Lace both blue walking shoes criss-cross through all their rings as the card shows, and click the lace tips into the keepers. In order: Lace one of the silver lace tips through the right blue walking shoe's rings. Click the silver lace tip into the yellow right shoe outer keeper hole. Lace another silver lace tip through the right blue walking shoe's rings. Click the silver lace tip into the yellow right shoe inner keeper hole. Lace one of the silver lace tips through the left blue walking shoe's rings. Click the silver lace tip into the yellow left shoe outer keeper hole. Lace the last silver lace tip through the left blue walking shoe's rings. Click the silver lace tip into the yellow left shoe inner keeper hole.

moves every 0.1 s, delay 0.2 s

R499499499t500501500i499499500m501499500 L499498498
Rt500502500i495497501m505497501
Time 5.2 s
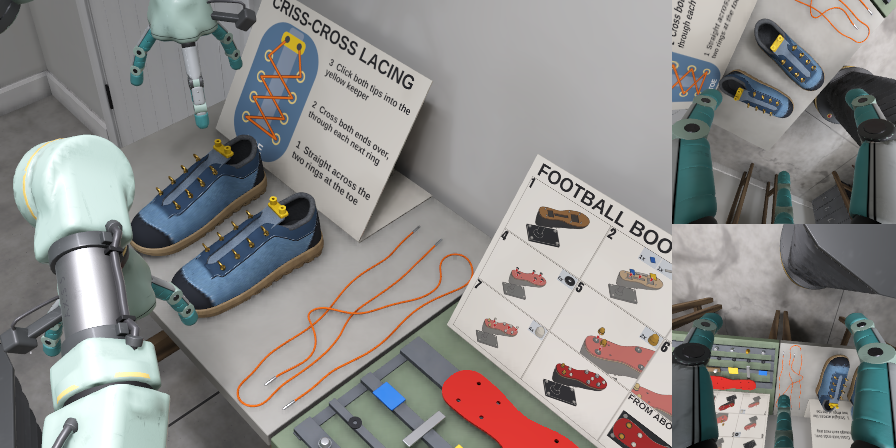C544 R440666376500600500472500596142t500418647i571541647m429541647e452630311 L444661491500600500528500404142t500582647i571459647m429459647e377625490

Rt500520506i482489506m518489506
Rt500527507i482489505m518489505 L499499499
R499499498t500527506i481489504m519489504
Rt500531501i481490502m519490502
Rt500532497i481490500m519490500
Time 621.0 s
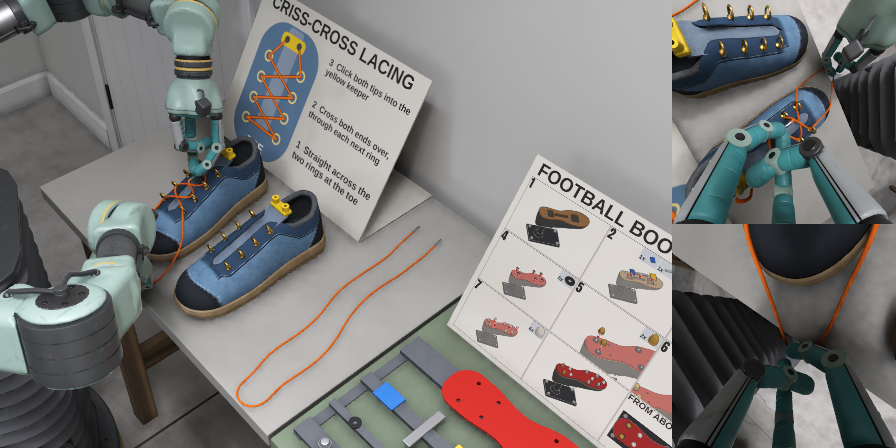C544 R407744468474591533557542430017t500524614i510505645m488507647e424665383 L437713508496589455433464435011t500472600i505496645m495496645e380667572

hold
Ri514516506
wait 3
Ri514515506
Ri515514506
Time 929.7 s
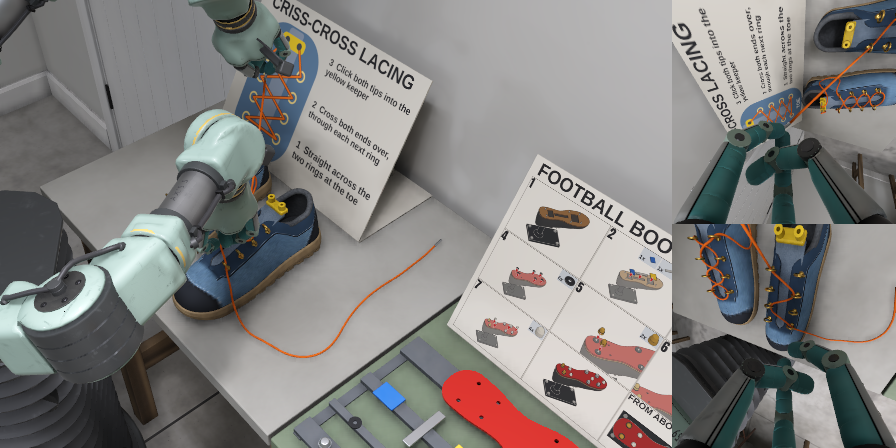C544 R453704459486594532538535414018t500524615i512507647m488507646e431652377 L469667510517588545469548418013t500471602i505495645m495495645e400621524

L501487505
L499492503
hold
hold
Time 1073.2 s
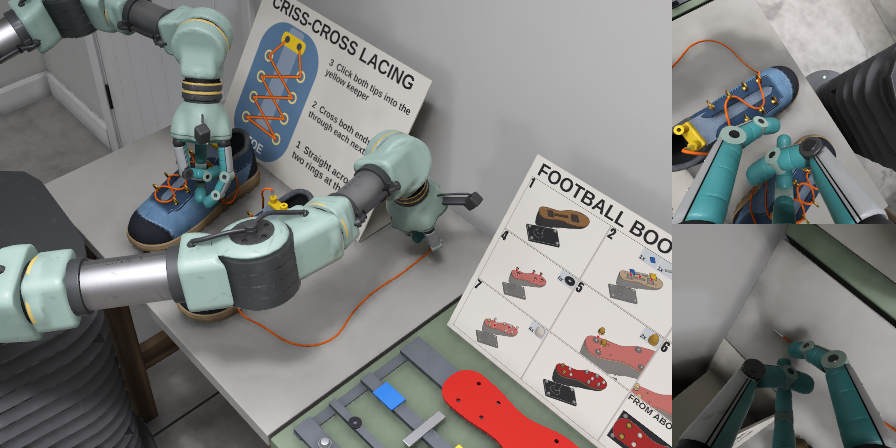C544 R533733489529591531439542433018t500524615i511507647m488507647e470673417 L443708485494588453422466447021t500472602i512493647m488493647e388662551

hold
Lt500500499
hold
R499500501 Lt500500501
R501503503
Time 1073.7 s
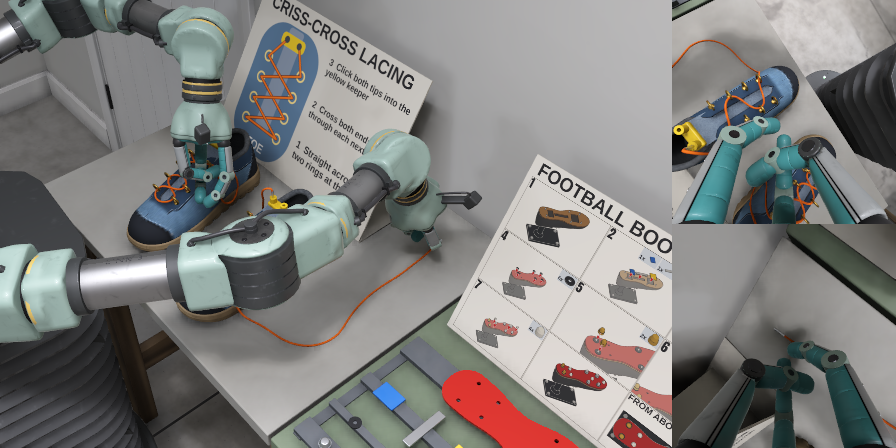C544 R533733489529591531439542433018t500524615i511507647m488507647e470673417 L443708485494588453422466447021t500472601i512493647m488493647e388662551

R504507505500499500500
R507511508501498500500 Lt500500501
R508513509501497500500
R507514509 Lt500500499
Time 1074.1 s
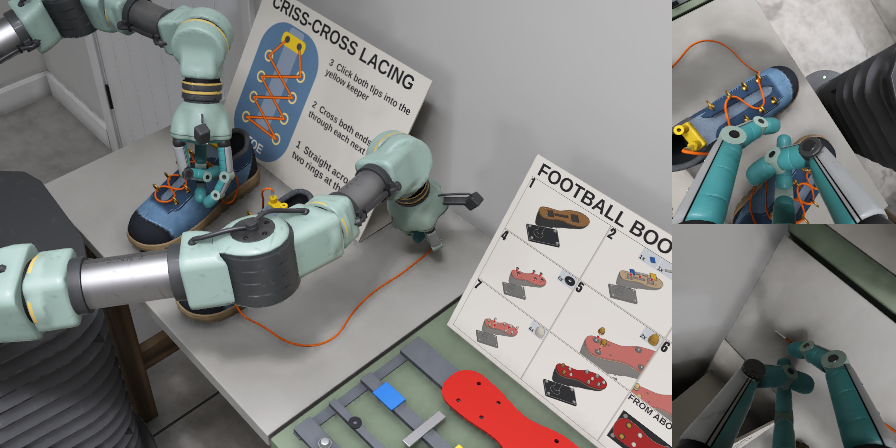C544 R534735490528591531440542432018t500524615i511507647m488507647e470674419 L443708485494588453422466447021t500472602i512493647m488493647e388662551

R506512507500498500500 Lt500500498
R503509504
R500506502
R499505501 Lt500500501
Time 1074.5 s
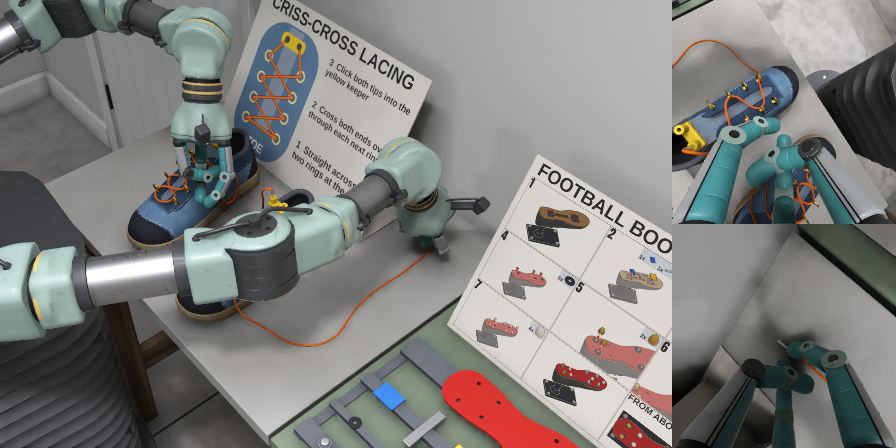C544 R537739493527591532441542431018t500524615i511507647m488507647e469679425 L443708485494588453422466447021t500472601i512493647m488493647e388662551

R498504501
R498503500 Lt500500502
R498501500 Lt500500501
R498501500i501501500
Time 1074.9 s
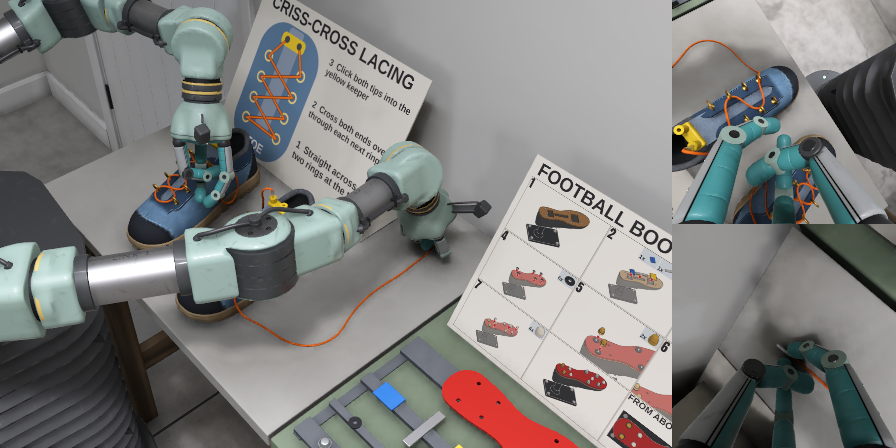C544 R538742494527591533441542431018t500524615i511507647m488507647e469681427 L443708485494588453422466447022t500472601i512493647m488493647e388662551

Rm499501501
Ri502502501m499502501 Lt500500499
Ri502503501m498503501 Lt500500498
Ri503503502m497503501
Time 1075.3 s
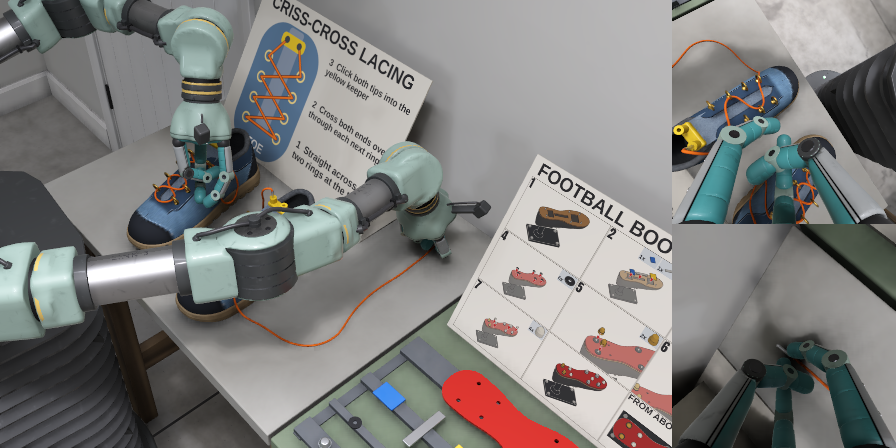C544 R538742494527591533442542431018t500524615i512506646m489506646e469681427 L443708485494588453422466447022t500472601i512493647m488493647e388662551

Ri492496498m508496497
Ri489494497m512494496 Lt500500501
Ri490495497
Ri493497498 Lt500500502
Ri494499498 Lt500500501
Ri495500498
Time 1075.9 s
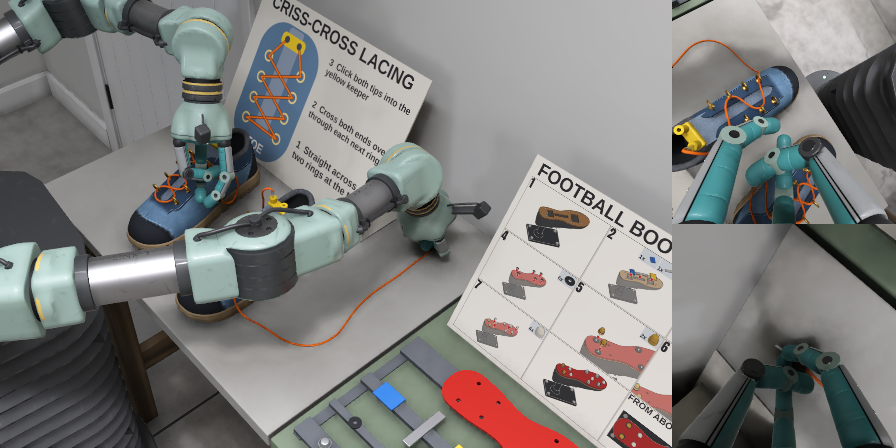C544 R538743494527591533441542431008t500524615i506502645m495502645e469681427 L443708485493588453422466447022t500472601i512493647m488493647e388662551

Lt500500499
Rt500500499 Lt500500498
Rt500500496
hold
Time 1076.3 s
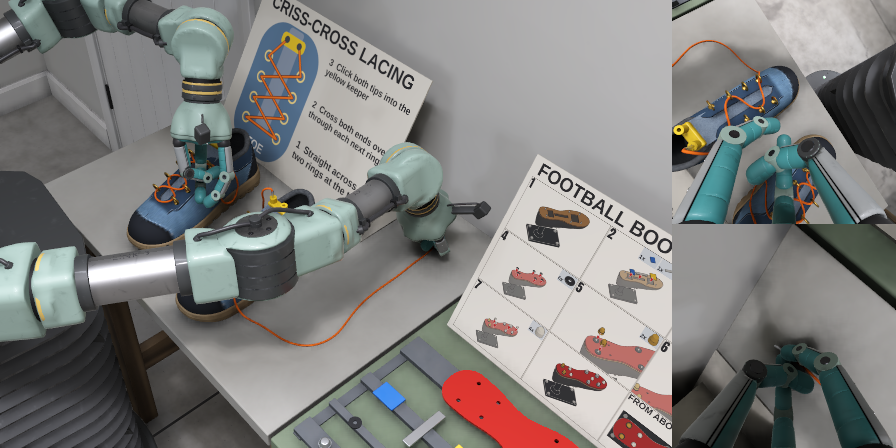C544 R538743494527591533441542431007t500524615i505501645m495502645e469681427 L443708485494588453422466447022t500472602i512493647m488493647e388662551

Lt500500501
hold
Lt500500502
Lt500500501
hold
Rt500500502i495500496m505499496
Ri495501496m506499495 Lt500500499
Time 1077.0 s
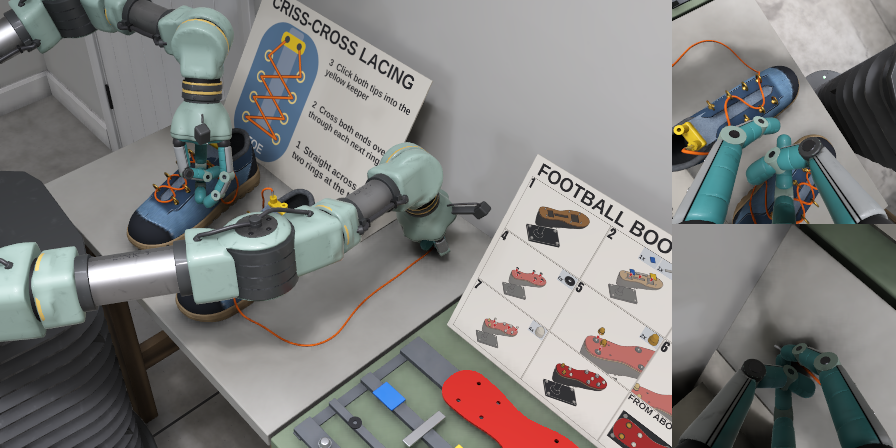C544 R538742494527591533441542431008t500524611i505501645m495502645e469681427 L443708485494588453422466447022t500472602i512493647m488493647e388662551

Ri494502495m508499494 Lt500500498
Rt500500498i491501494m510498493
Ri488501493m513497492
Ri484500492m515496491 Lt500500501
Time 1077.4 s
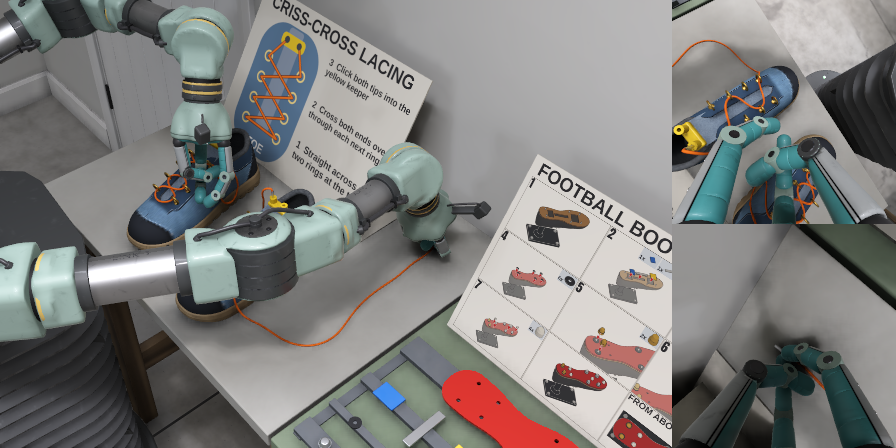C544 R538742494527591533441542431008t500524613i506502644m495502644e469681427 L443708485494588453422466447022t500472601i512493647m488493647e388662551

Lt500500502
hold
Rt500500501i494498499m505498499
Ri491498497m507497497
Rt500500502i488497496m510496496 Lt500500499
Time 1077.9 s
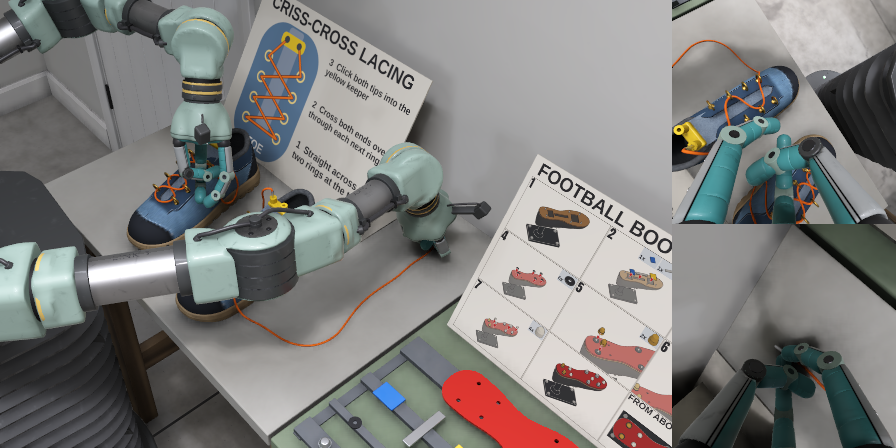C544 R538742494527591533441542431008t500524611i506502644m495502644e469681427 L443708485494588453422466447022t500472602i512493647m488493647e388662551

Rt500500502i486497493m512496493 Lt500500498
Ri485498491m515497491
Rt500500498i486500491m516498490
Lt500500501
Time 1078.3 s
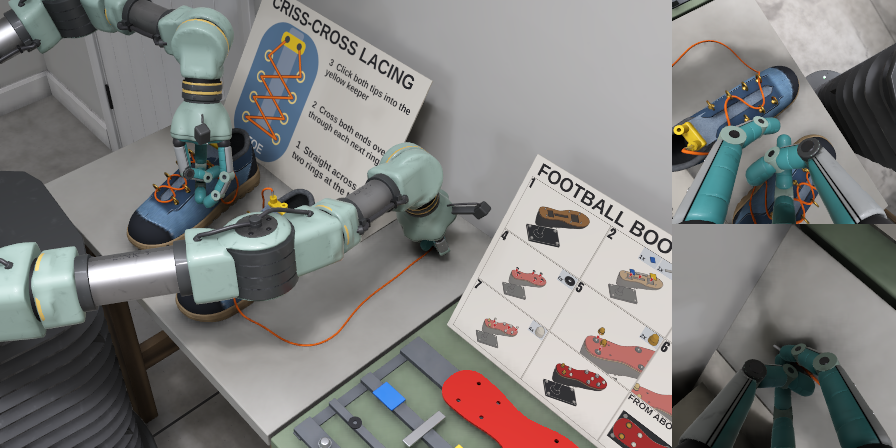C544 R538742494527591533441542431007t500524613i504501645m495501645e469681427 L443708485494588453422466447022t500472601i512493647m488493647e388662551

R498497499
R497494499 Lt500500502
R495487497 Lt500500501
R492479493
R484468486
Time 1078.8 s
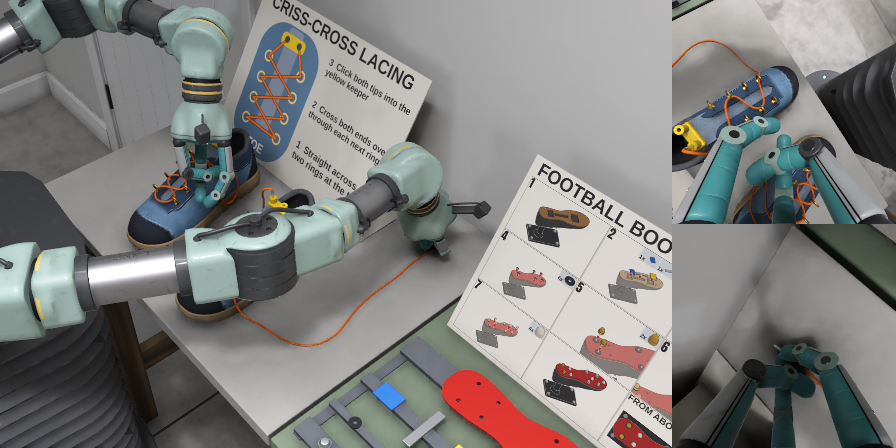C544 R538742494527591533441542431007t500524611i505501645m495501645e469681427 L443708485494588453422466447022t500472602i512493647m488493647e388662551

R475460479500501500500 Lt500500499
R462455471501502501500 Lt500500498
R452456465501503501500
R442462460501503501500
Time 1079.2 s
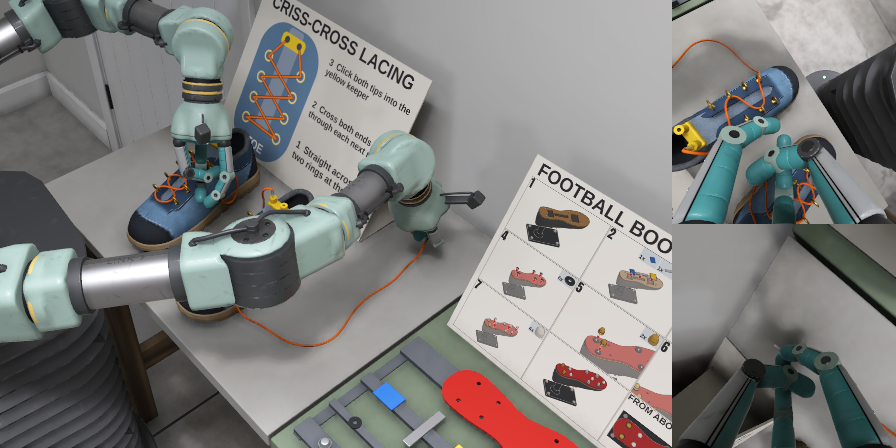C544 R533732489527590533441543431007t500524611i505501645m495501645e470675419 L443708485493588453422466447022t500472602i512493647m488493647e388662551

R436469458501503501500 Lt500500501
R434478457501503502500 Lt500500502
R435485457e483493442
R439491459
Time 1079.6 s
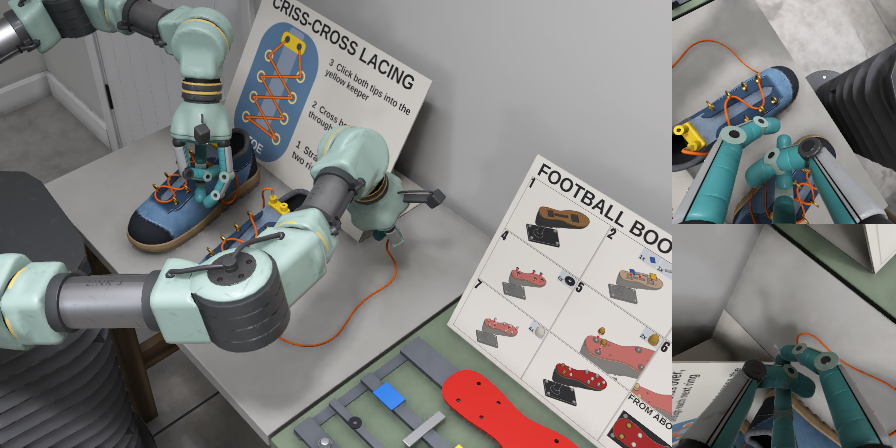C544 R514720476528590533439544434007t500524611i505501645m495501645e467665396 L443708485494588453422466447022t500471601i512493647m488493647e388662551

R445494462500501501500
R456496469 Lt500500499
R466498476 Lt500501498
R477499484
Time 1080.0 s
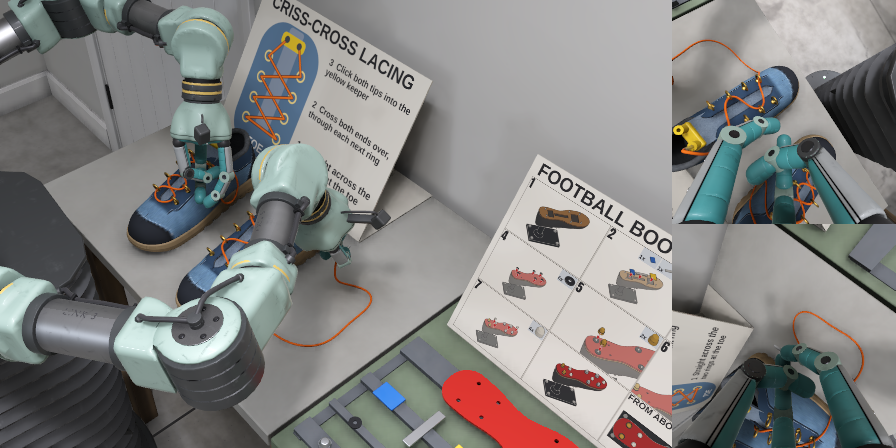C544 R495717463528590533437544436007t500524611i505501645m495501645e461664377 L443708485494588453422466447022t500472602i512493647m488493647e388662551

R485499490
R492498495 Lt500500501
hold
Lt500499502
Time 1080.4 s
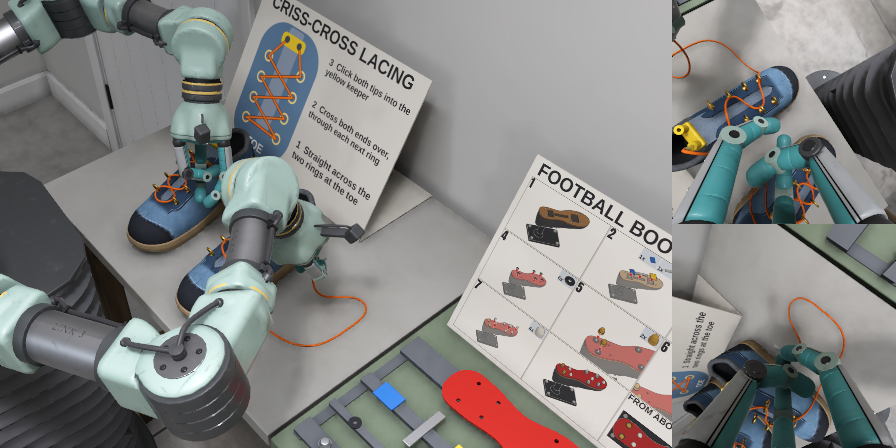C544 R487717458528590533437543436007t500524611i505501645m495501645e458666369 L443708485494588453422466447021t500472600i512493647m488493647e388662551

hold
hold
hold
R498499502500499500500 L498499501t500500499 B500500498
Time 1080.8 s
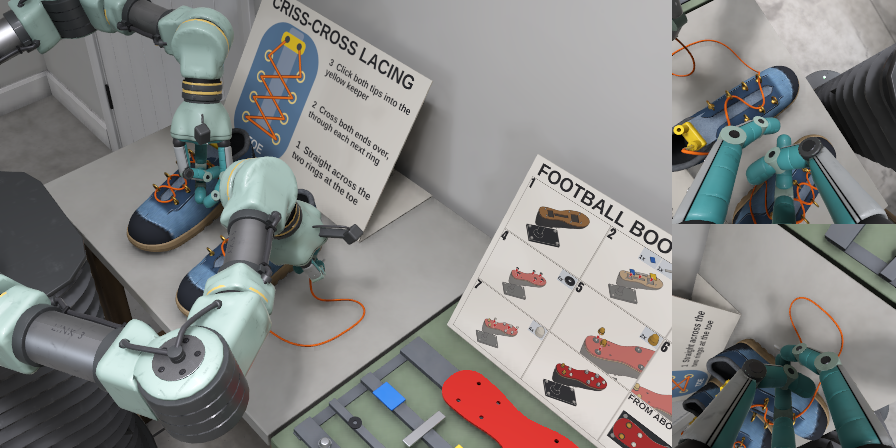C544 R487717457528590533437543436007t500524611i505501645m495501645e457666369 L443708485494588453422466447022t500472603i512493647m488493647e388662551

R498499504 L498499503500499500500t500500498 B500500496
R499498507 L497499505 B500500495
R499498509500498500500 L497499506500498500500 B499501493
R499498511 L496499508500498500500t500500501 B499501491
R498498513500497500500 L496498509500497500500 B499501490
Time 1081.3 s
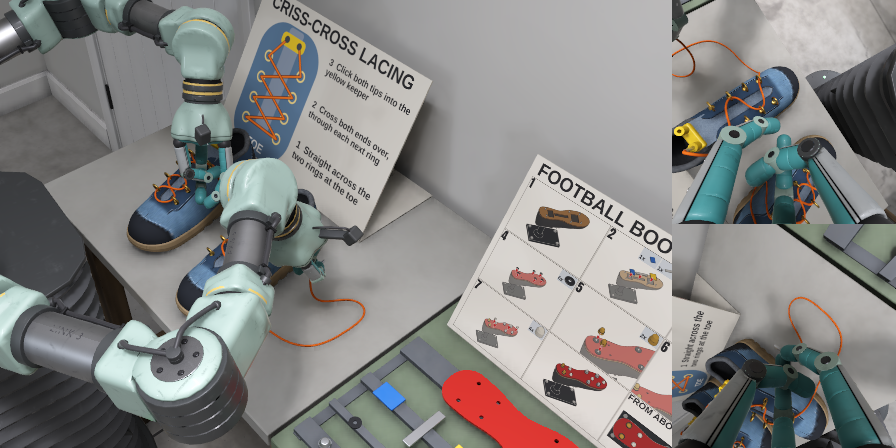C544 R487717457528590533436543436007t500524611i505501645m495501645e457666369 L443708484493588453422466447022t500471601i512493647m488493647e388662551

R499498515500497500500 L496498511500497500500 B499501488
R500499517500496500500 L496499512500497500500t500500501 B499501486
R499499519500496499500 L495499513500496500500 B499501485
R500499521500496499500 L495499515500496500500t500501499 B499501484
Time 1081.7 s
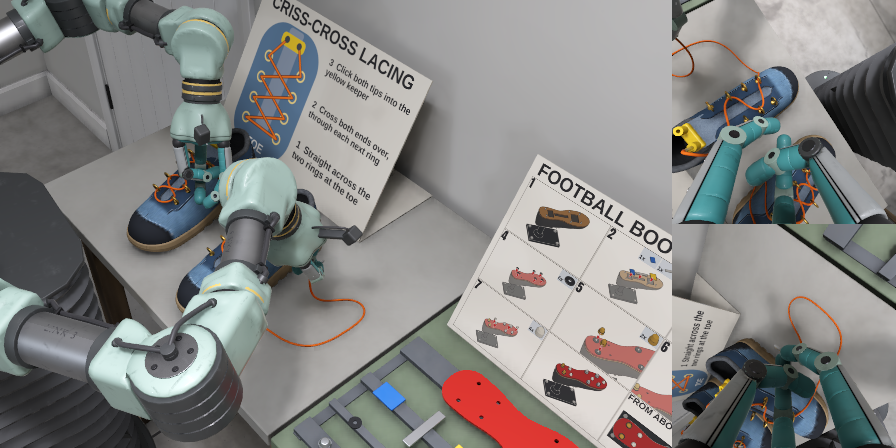C544 R487717457527590533436543436007t500524611i505501645m495501645e456665369 L443708484493588453422466447022t500471602i512493647m488493647e389662552

R499498523500496500500 L495498516500495499500t500501498 B499501482
R499498525500495500500e509493523 L494498517500495499500 B499501481
R499498526500495500500 L494499518500495500500 B499502480
R499498527500495500500 L494499519500495500500 B498502479
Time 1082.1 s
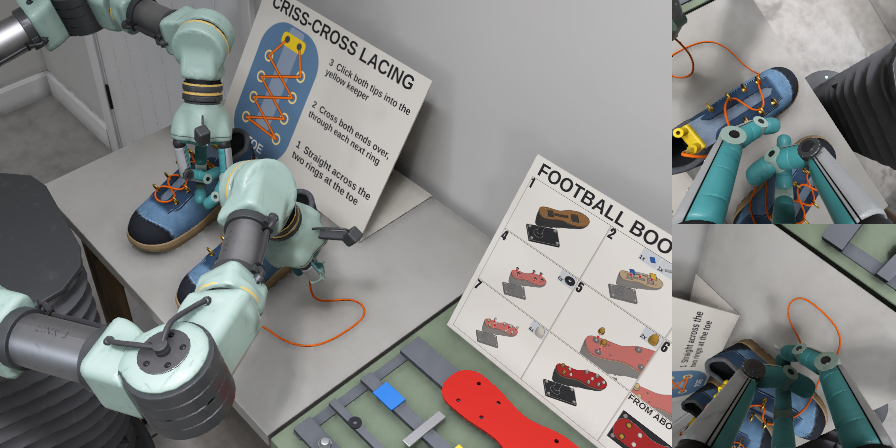C544 R487717456528590533436543436007t500524611i505501645m495501645e454664369 L443708484493588453422466447021t500472601i512493647m488493647e390662554

R499498528500495500500 L493499520500495500500t500499501 B498502477
R499498529500494500500 L493499520500494500500t500499502 B499501477
R500498530500494499500 L493498521500494500500 B499501476
R500499532500493499500 L494499522500494500500 B498502476
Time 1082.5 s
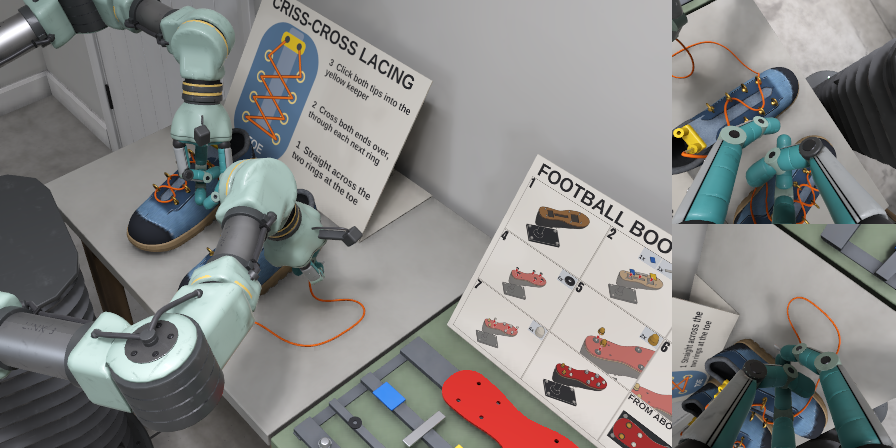C544 R487717456528590532436542436007t500524611i505501645m495501645e451661369 L443708484493588453422466448021t500472601i512493647m488493647e392662556

R500499532501494500500 L493499522500494500500 B498502475
R498498533501493500500 L492498523500494500500t500500499 B498502475
R500498533500494500500 L493498523500493500500t500501498 B498502475
R500499533500494500500 L494499522500494500500 B498502475
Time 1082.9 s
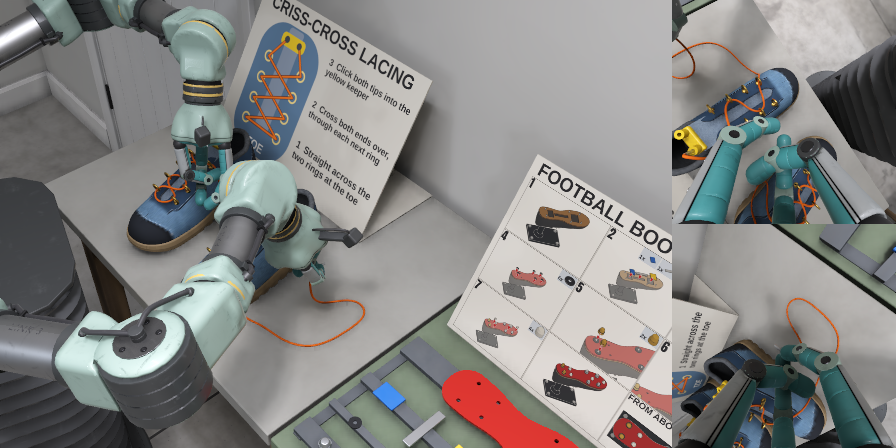C544 R487717456528590533436543436007t500524611i505501645m495501645e448661370 L443708484493588453422466448022t500471603i512493647m488493647e395663558

R499498533500494500500 L494499523500493500500 B499502476
R499498532500493499500 L493499523500494500500t500500501 B499502476
R500498532500493499500 L493499523500494500500 B499502476
R499499531500494499500 L493499522500494500500t500499502 B498501476
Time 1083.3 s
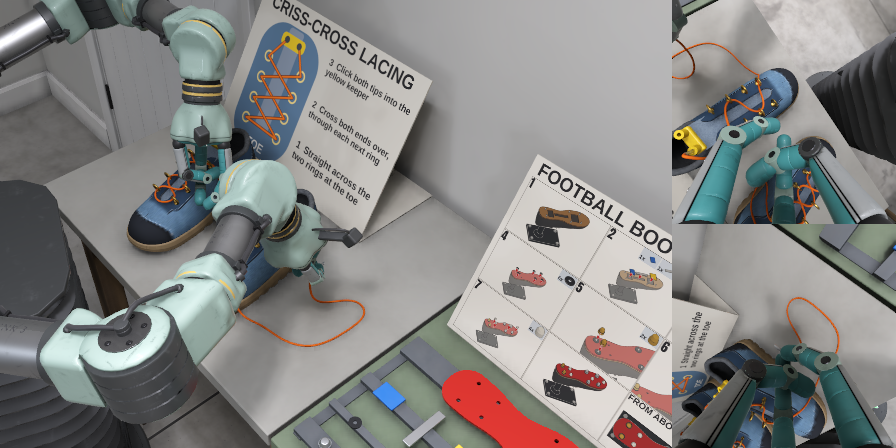C544 R487717456528590533436543436007t500524611i505501645m495501645e445660371 L443708484493588453422466448021t500472601i512493647m488493647e397663560

R499499530500494500500 L493498521500494500500 B498501477
R499499528501494500500 L494498519500494500500 B498502478
R500498528501494500500 L494498519500495500500 B499502479
R500498527500495500500 L495499519500495500500t500500499 B499501480
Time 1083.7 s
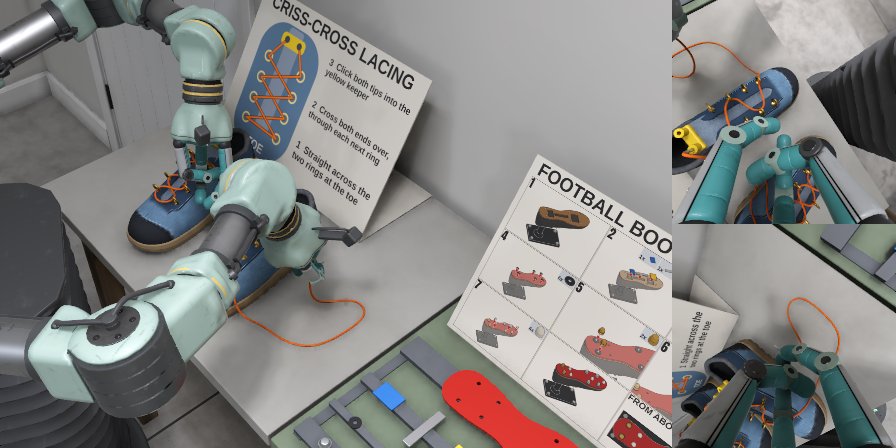C544 R487717456528590532436543436007t500524611i505501645m495501645e441660373 L443708484493588453422466447022t500471603i512493647m488493647e399664563

R500499526500495500500 L495499518500495500500t500501498 B499501481
R500499523500496500500 L495499516500495500500 B499502482
R499498522500496499500 L495499515500495500500 B499502483
R499498521500496499500 L495499514500496500500t500500501 B499501485
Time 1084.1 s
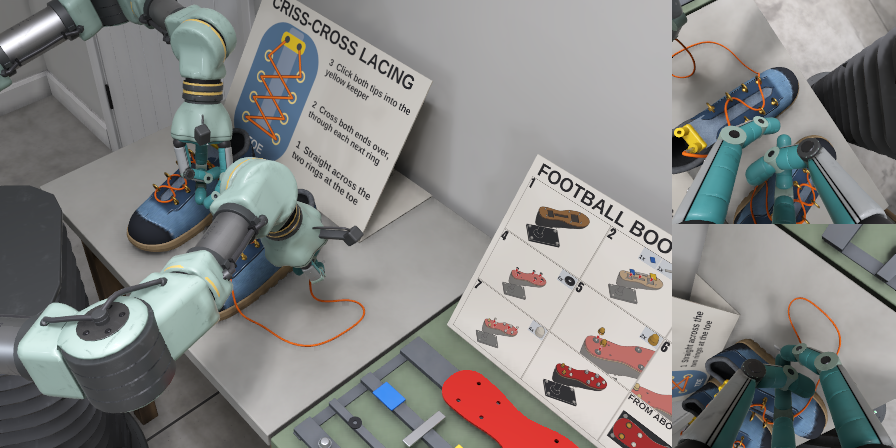C544 R487717456527590533436543436007t500524611i505501645m495501645e438660374 L443708484493588453422466448022t500471602i512493647m488493647e401664564

R499498518500496500500 L496499512500497500500 B499501487
R499499515500497500500 L496499510500497500500 B499501488
R499499513500497500500 L496499509 B499500489
R499499512 L497498508500498500500 B499500491
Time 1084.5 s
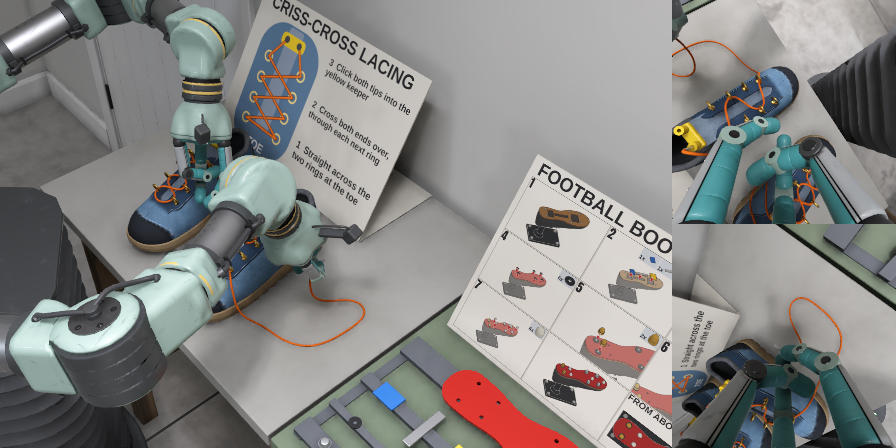C544 R487717457528590533437543436007t500524611i505501645m495501645e436661376 L443708485493588453422466447021t500472601i512493647m488493647e402665566

R499499509500498500500 L498498506500498500500t500500499 B499501493
R499499507 L498498505 B500501495
R499499505500499500500 L498499504t500500499 B500500497
R500499503
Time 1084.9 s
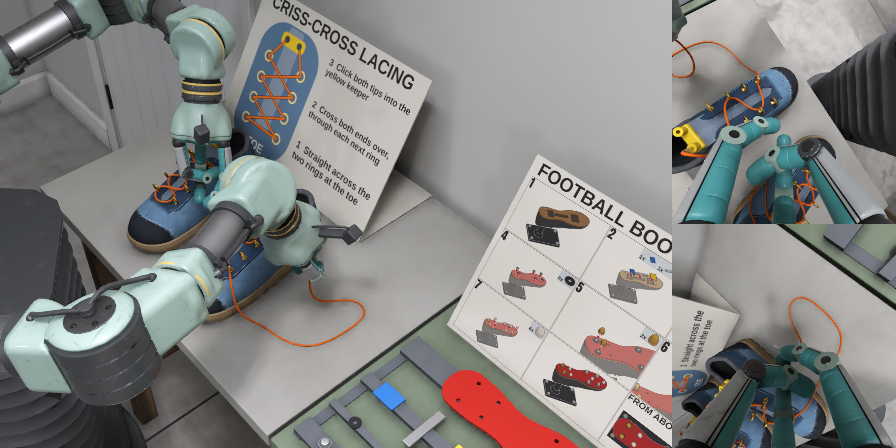C544 R487717457528590533437543436007t500524611i505501645m495501645e435661377 L443708484493588453422466447021t500472602i512493647m488493647e403665567

Lt500500501
hold
hold
Lt500500501
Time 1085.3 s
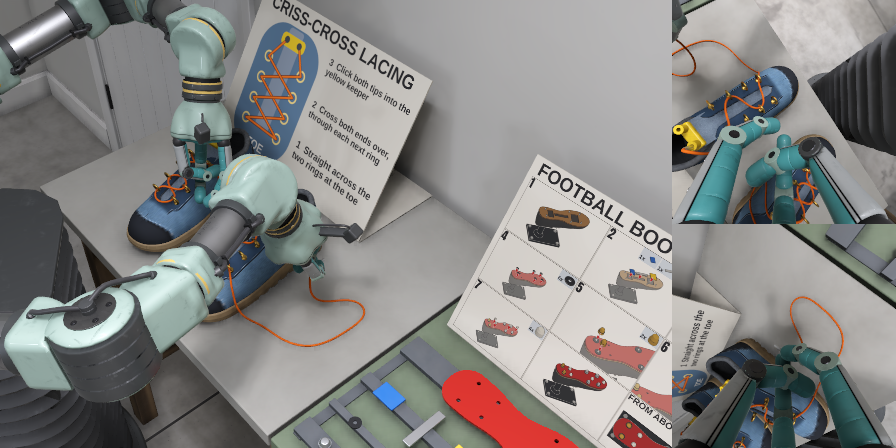C544 R487717458527590533437543435007t500524611i505501645m495501645e435661378 L443708485493588453422466447021t500472601i512493647m488493647e403665567

hold
R496499496 L499497499t500500499
R492499491 L500495498t500500498
R485499482500501500500 L502492495
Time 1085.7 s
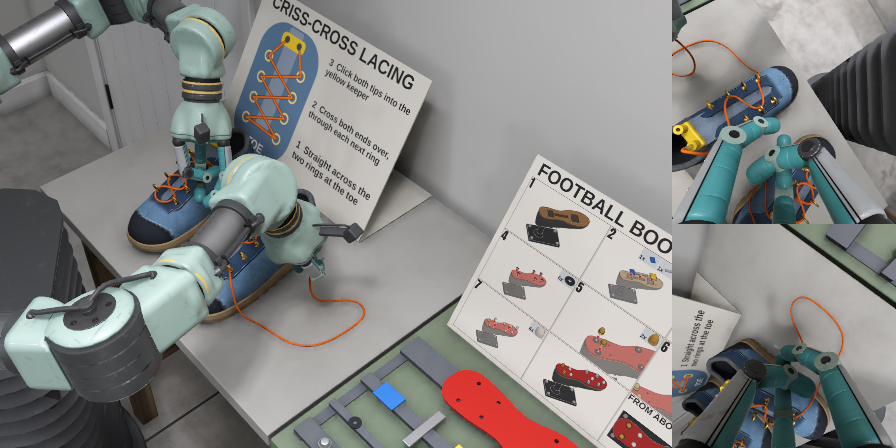C544 R487717458527590533437543435007t500524611i505501645m495501645e435661378 L443708485493588453422466447021t500472603i512493647m488493647e403665567

R476500473501502500500 L505490492
R466501466501503501500 L508493489t500500501
R456502462501503501500 L509499487
R448502466501503501500 L509507487500501500500t500500502
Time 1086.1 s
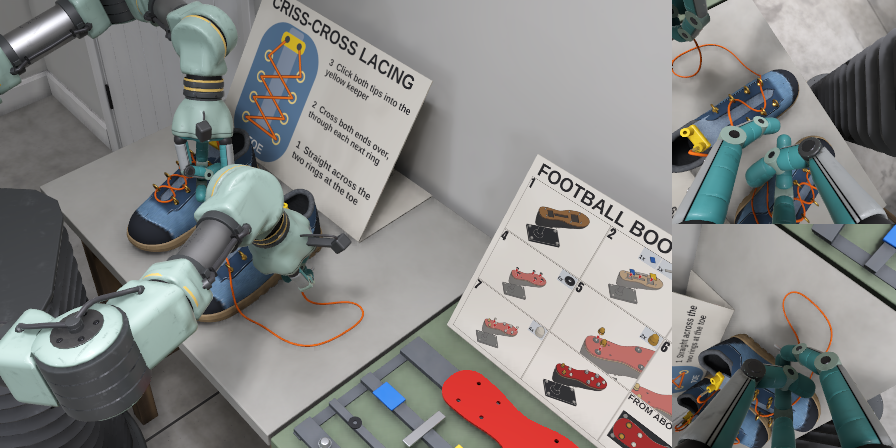C544 R482717452528590533436543436007t500524611i505501645m495501645e433661372 L444706483493588453422466447021t500472601i512493647m488493647e404664566

R443502471501503501500 L508514489t500500501
R439502482501503501500 L506518492
R438502491501504502500 L504519495
R439503504501504502500 L502517497t500500499
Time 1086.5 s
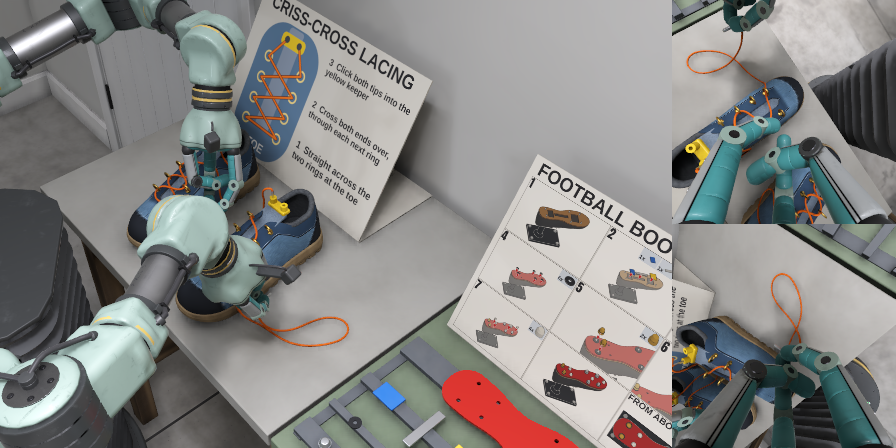C544 R465718441529590533433543440007t500524611i505501645m495501644e426661357 L447709479493588453422466448022t500472603i512493647m488493647e407665562

R443503517501504502500i496500497m503500497 L500513498t500500498
R450503531501503501500t500500501i494501496m505500496e515492529 L500509499
R458504542501503501500i492501494m507500494e521490545 L499506500
R469505549501502501500t500500502i490501493m510500494 Lt500500501
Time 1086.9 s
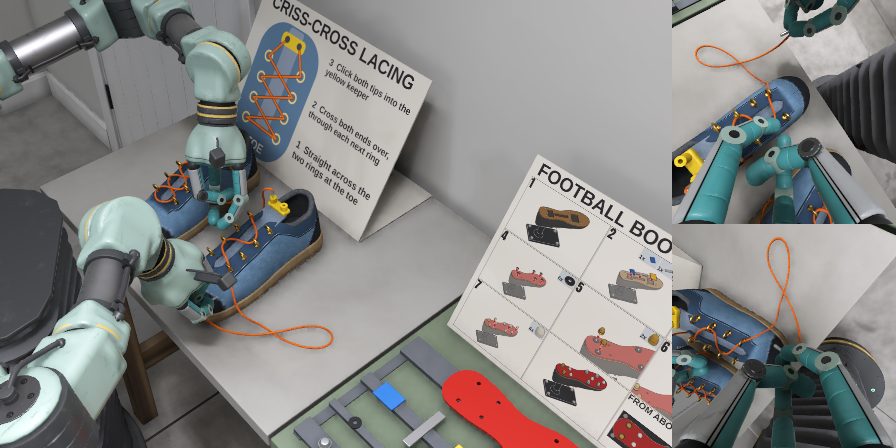C544 R448719442529590533430543443007t500524611i505501644m495501644e423660353 L448714478493588453422466448022t500472601i512493647m488493647e409668561

R480505550i487500492m513499493
R492504545i485499492m515499493 Lt500500502
R502503538 Lt500500501
R508501527
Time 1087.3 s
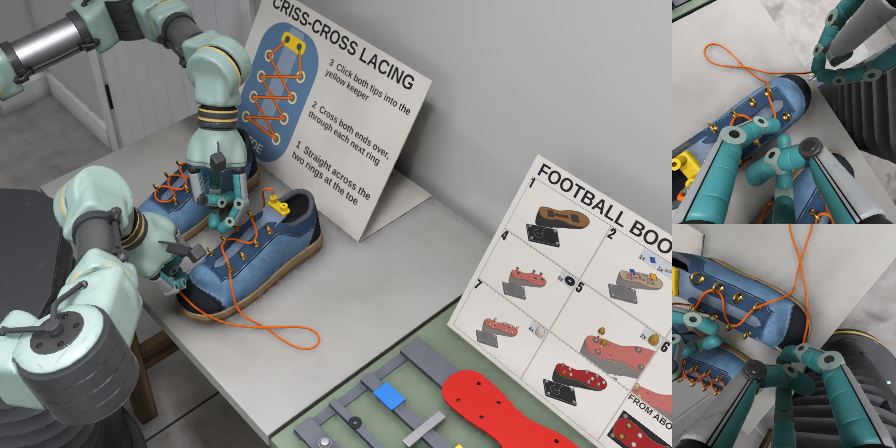C544 R436721458529590533428543445008t500524613i505502643m495503643e431657369 L448716478493588453422466448022t500472602i512493647m488493647e409669561

R510500519 Lt500500499
R509499511 Lt500500498
R506498506
R503498503
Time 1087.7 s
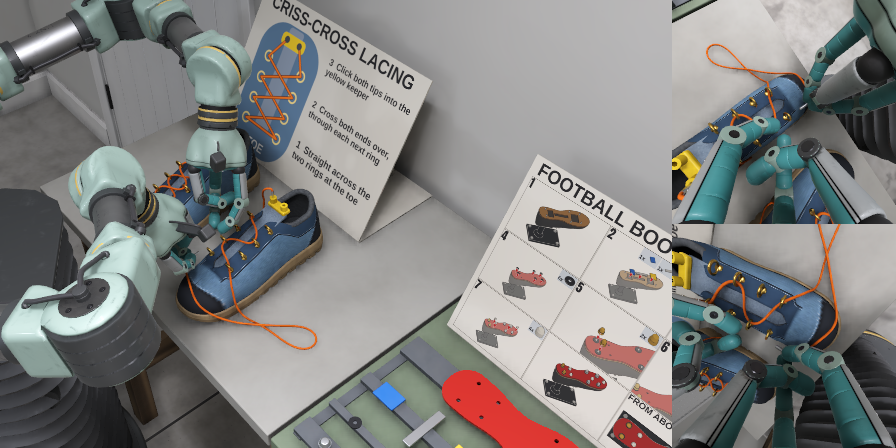C544 R439722467529590533428543445008t500524613i506503644m495503644e434658380 L448716478493588453422466448022t500472602i512493647m488493647e409669561

Lt500500501
hold
Lt500500502
Lt500500501
hold
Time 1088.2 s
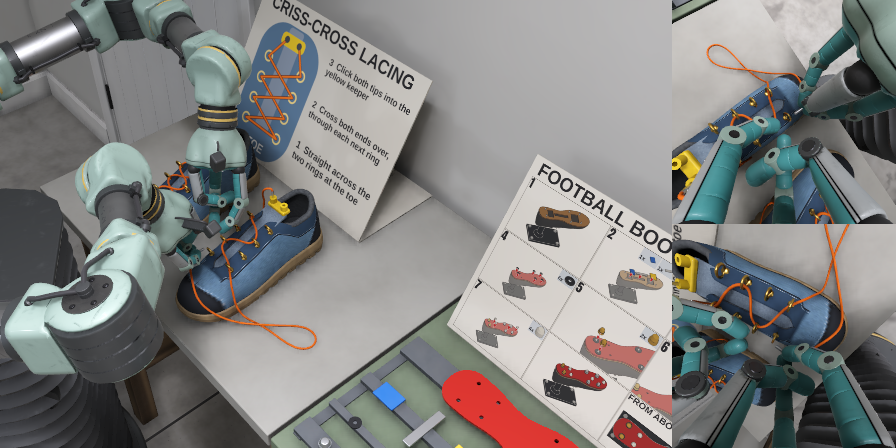C544 R440722469529590533428543445008t500524613i506503644m495503644e435658381 L448716478493588453422466448022t500472601i512493647m488493647e409669561

hold
R499499499 Lt500500499
R500499498 Lt500500498
hold
hold
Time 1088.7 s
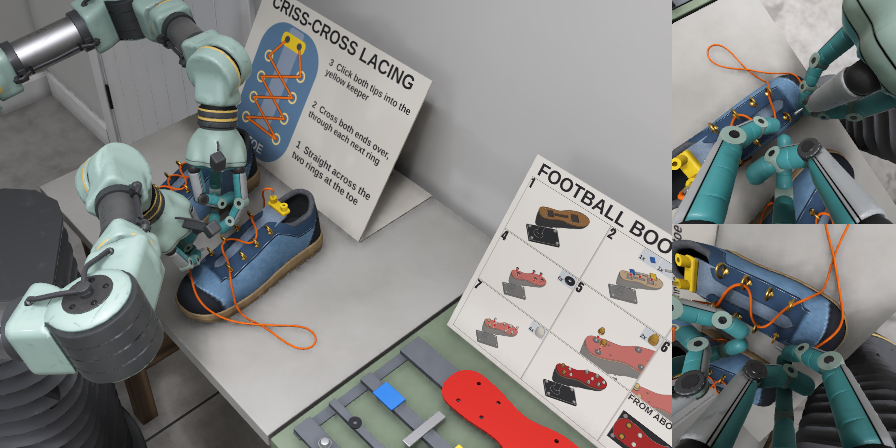C544 R440722469529590533428543445008t500524613i506503644m495503644e435658381 L448716478493588453422466448022t500472602i512493647m488493647e409669561

Lt500500501
R499499499 Lt500500502
hold
hold
hold
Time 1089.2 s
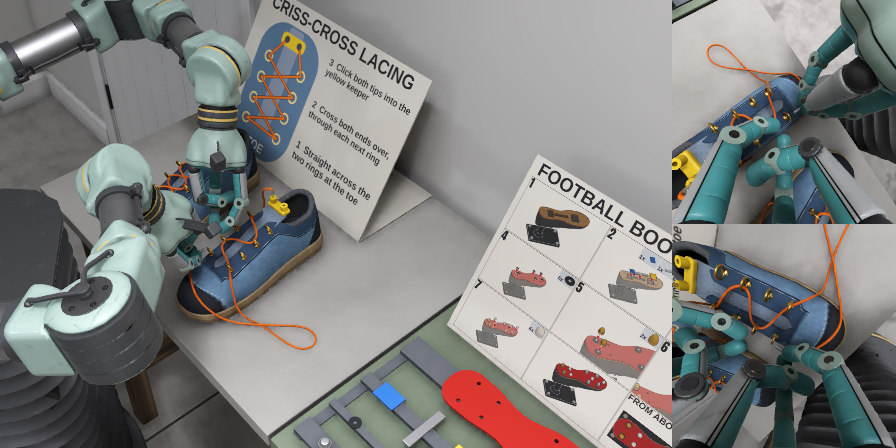C544 R441722469529590533428543445008t500524613i506503644m495503644e435658381 L448716478493588453422466448022t500472602i512493647m488493647e409669561

Lt500500499
Lt500500498
R499499500
hold
Lt500500501
hold
Lt500500502
Lt500500501
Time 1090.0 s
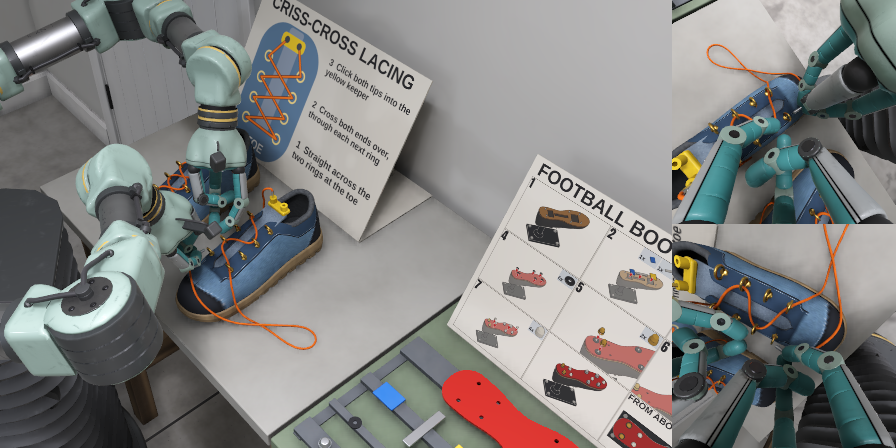C544 R441722469529590533428543445008t500524613i506503644m495503644e435658381 L448716478493588453422466448022t500472600i512493647m488493647e409669561

hold
R499499499501500499500 L500499499
R499500499502499496500 L500500499500501501500t500500499
R499502499503498492500 L500501499501502501500t500500498
R498505499503496487500 L500503499501503502500
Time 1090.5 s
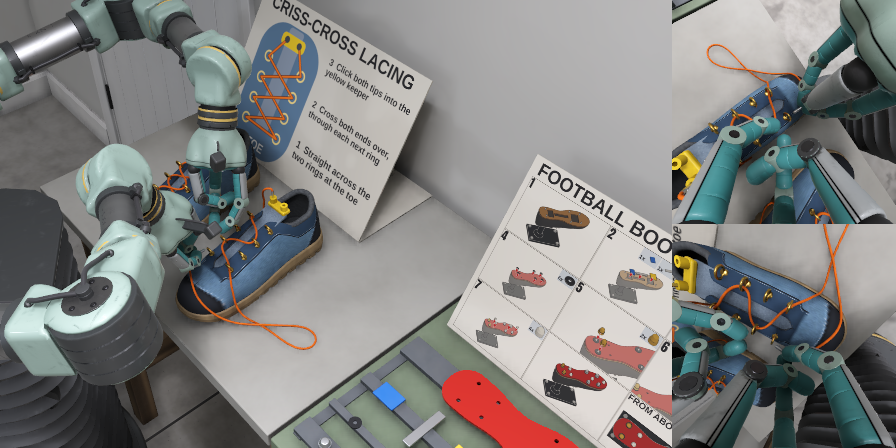C544 R441722469529590533428543445008t500524613i506503644m495503644e435658381 L448716478493588453422466448022t500472602i512493647m488493647e409669561

R498506499504496483500 L501503498501503502500
R498507499505495482500 Lt500500501
R499506500505496484500 L500500499t500500502
R500505500503497490500
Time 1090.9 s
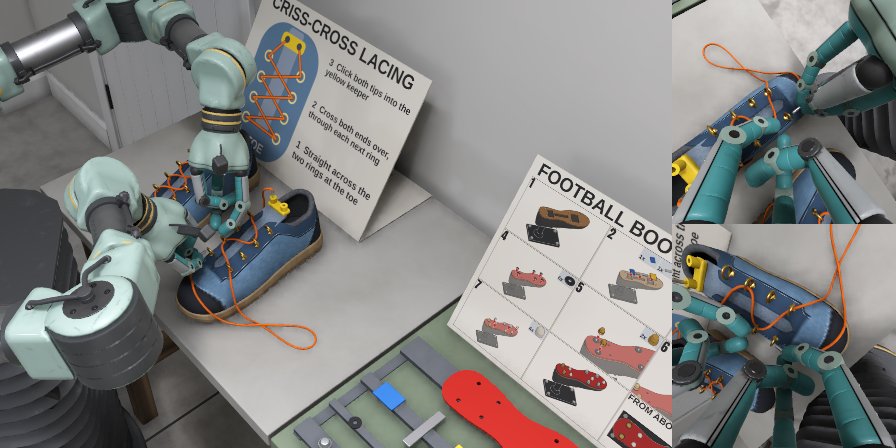C544 R441723468539584537436554445008t500524613i506503644m495503644e435659380 L448717478490588454421465450022t500472600i512493647m488493647e410669559

R500503501
hold
Lt500500499
Lt500501498
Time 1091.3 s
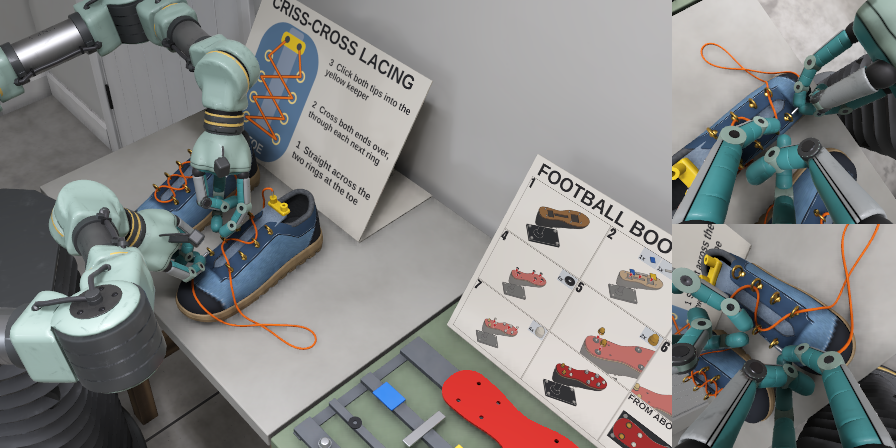C544 R441725469548577542446564445008t500524613i506503644m495503644e436661380 L449717478489588454421464450022t500472602i512493647m488493647e410669559

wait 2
Lt500500501
hold
Lt500499502
R500499500
R500499501501500499500
R501499502
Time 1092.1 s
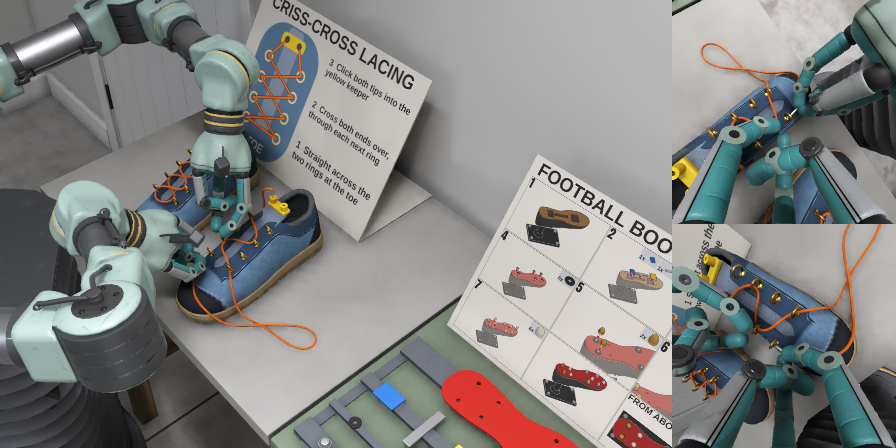C544 R441726469548577542447564445008t500524613i506503644m495503644e436661381 L449717478489588454421464450021t500472602i512493647m488493647e410669559

R502498503501500498500 Lt500500499
R503497503502499498500 Lt500500498
R503497503502499497500e500501499
R502497502503499497500
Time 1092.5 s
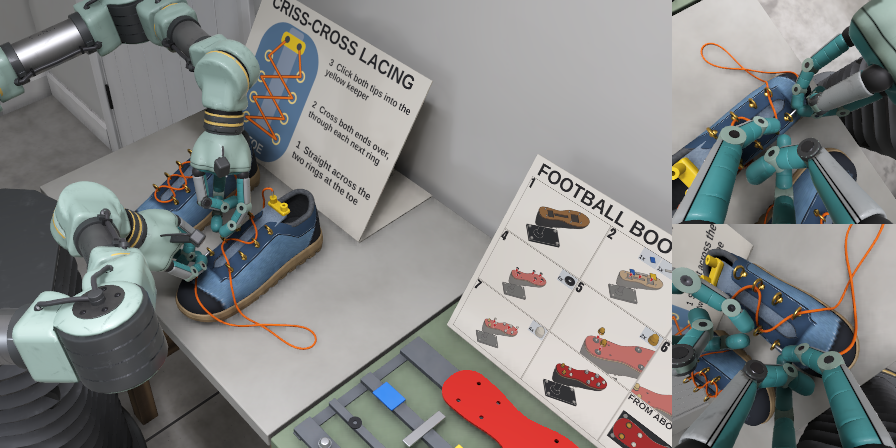C544 R442726470549576543447565445008t500524613i506503644m495503644e436662381 L449717478489588454421464450022t500471602i512493647m488493647e410669559

R501497502 Lt500500501
hold
R499498501501500499500
R499498500 Lt500500501
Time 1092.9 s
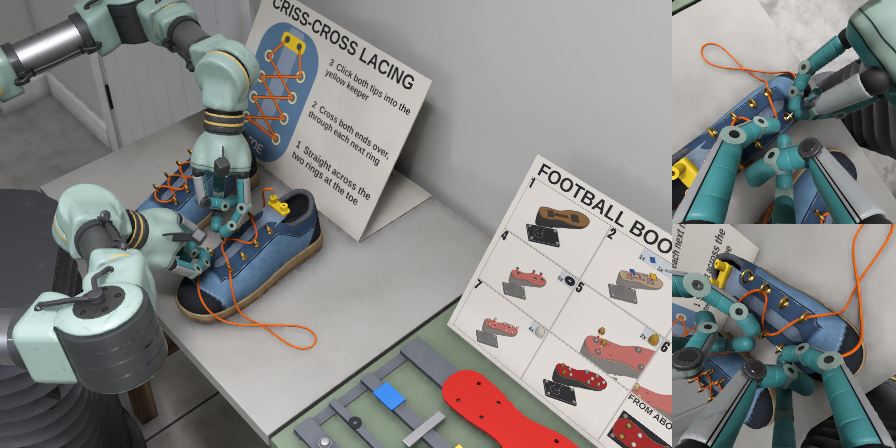C544 R443725471551573545450568446008t500524613i506503644m495503644e436662381 L449717478489588454421464450022t500471601i512493647m488493647e410669559

hold
Lt500500499
Lt500501498
L498499499
